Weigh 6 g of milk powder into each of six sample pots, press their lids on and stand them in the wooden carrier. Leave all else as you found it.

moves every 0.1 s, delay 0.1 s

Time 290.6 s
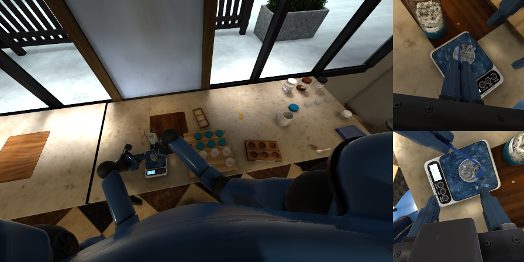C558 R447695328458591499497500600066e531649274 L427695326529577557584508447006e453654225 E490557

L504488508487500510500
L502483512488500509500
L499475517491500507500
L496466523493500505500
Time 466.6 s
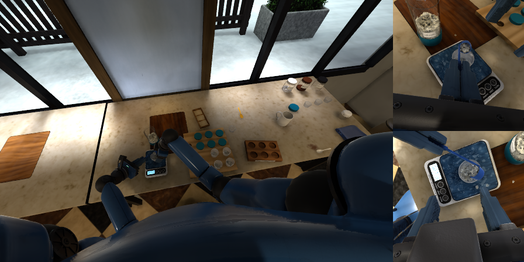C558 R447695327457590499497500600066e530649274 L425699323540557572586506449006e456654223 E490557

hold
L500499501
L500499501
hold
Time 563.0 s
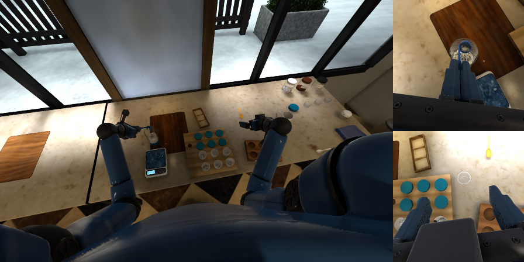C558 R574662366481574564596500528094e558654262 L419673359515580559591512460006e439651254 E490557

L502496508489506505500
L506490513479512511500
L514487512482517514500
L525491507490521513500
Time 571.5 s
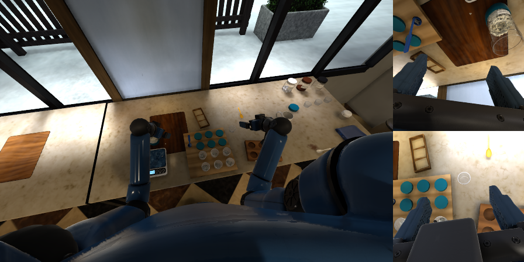C558 R574662366481574564596500528094e559654262 L452672352510589545407493535094e448652251 E490557

L466482491511475496500
L467482491510476496500
L473485493508481496500
L481490495506487498500
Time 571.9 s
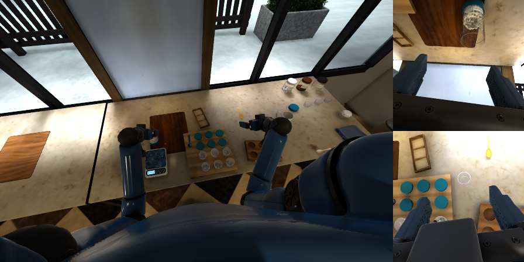C558 R574662366481574564596500528094e558654262 L437664347495580560400496497094e448654241 E490557

L490495497503493499500
L497498499
hold
hold
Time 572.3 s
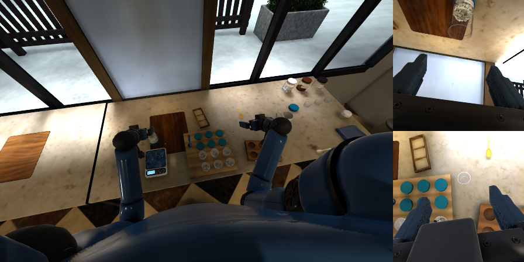C558 R574662366481574564596500528094e558654262 L430660345487575564402500480094e448654238 E490557

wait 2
R500501500 L500501500
R500504500e500505500 L500505500e500504500
R500510500e500511500 L500510500e500511501
R500516500e500517500 L500516500e500517501
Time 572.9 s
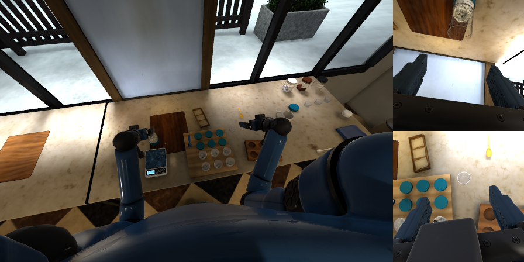C558 R574662366481574564596500528094e558653262 L430660345487575564402500480094e448653238 E490557

R500521500e500520499 L500520500e500520500
R500525500e499521498 L500525500e500521498
R500524500e499521498 L500525500e500521498
R500523499e499521499 L500523500e500521499
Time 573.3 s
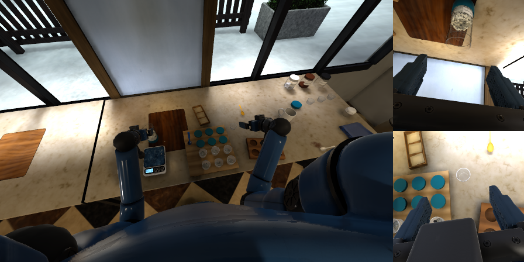C558 R574663366481574564596500528094e558653261 L430661345487575564402500480094e448653238 E490557

R500521499e500521499 L500521500e500521500
R500520500e500520500 L500520500e500520500
R500518500e500520500 L500519500e500520500
R500519500e500520500 L500519499e500520500
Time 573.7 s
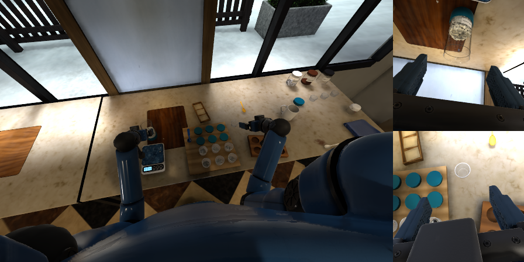C558 R574664366481574564596500528094e558653261 L430662345487575564402500480094e448653237 E490557

R500520500e500520500 L500519499e500520500
R500519500e500520500 L500519500e500520501
R500518500e500520500 L500519500e500520501
R500519500e500520500 L500520500e500520500
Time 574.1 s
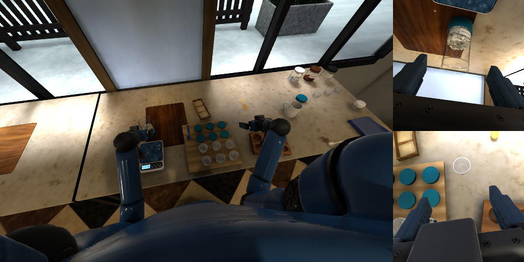C558 R574664366481574564596500528094e558654261 L430662345487575564402500480094e448654237 E490557

R500519500e500520500 L500519500e500520500
R500520500e500520500 L500519500e500520500
R500519500e500520500 L500519500e500520501
R500516499e500520501 L500516500e500520502
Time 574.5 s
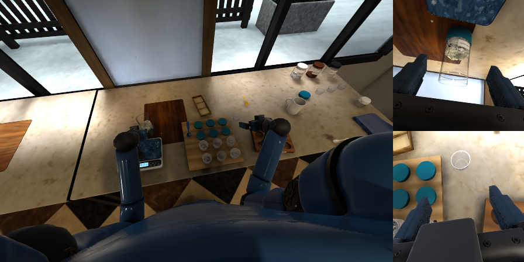C558 R574663366481574564596500528094e558653261 L430662345487575564402500480094e448653237 E490557

R500510499e501517502 L500510500e500517503
R500504500 L500504500
hold
R500500500
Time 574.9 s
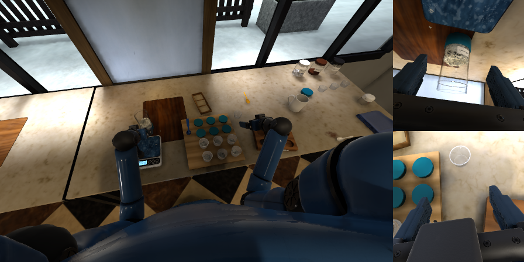C558 R574661366481574564596500528094e558654262 L430660345487575564402500480094e448654238 E490557

hold
hold
L499502507504500501500
L497503515510500502500
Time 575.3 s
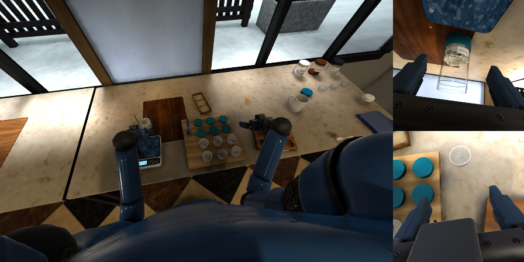C558 R574662366481574564596500528094e558654262 L430660346487575565402500480094e448654238 E490557

L496503520514500503500
L495503523516500503500
L495503525516500503500
L495503526514500502500
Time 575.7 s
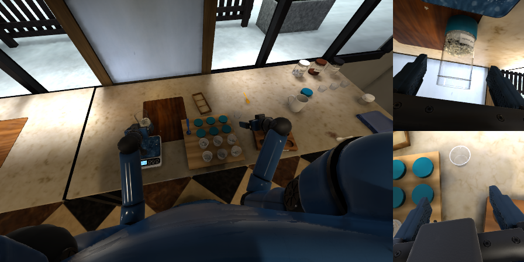C558 R574662366481574564596500528094e558654262 L428662355484559579402500480094e448654235 E490557

L495503526509500501500
L495504526
L495504526
L495504525
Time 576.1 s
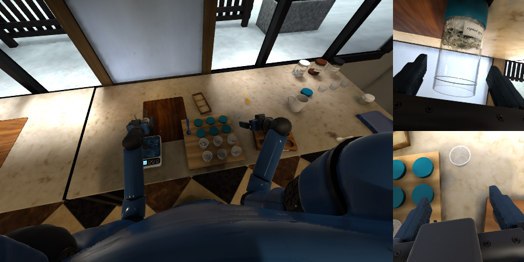C558 R574662366481574564596500528094e558654262 L426663367483550585402500480094e447654239 E490557

L496503521
L497502517
L498501509
hold
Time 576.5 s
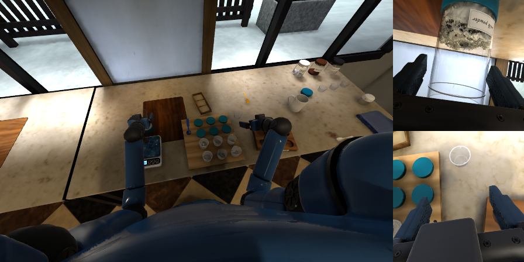C558 R574662366481574564596500528094e558654262 L424664376483550585402500480094e446653248 E490557

hold
L500500499500500500460
L500500500500500500460
L500500500500500500460
hold
L500500500500500500460
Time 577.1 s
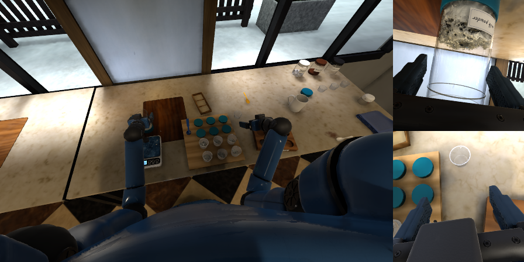C558 R574662366481574564596500528094e558654262 L424665376483550585402500480094e446653249 E490557

L500500500500500500460
L500500500500500500490
L500500500500500500490
L500500500500500500490
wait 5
L499493501
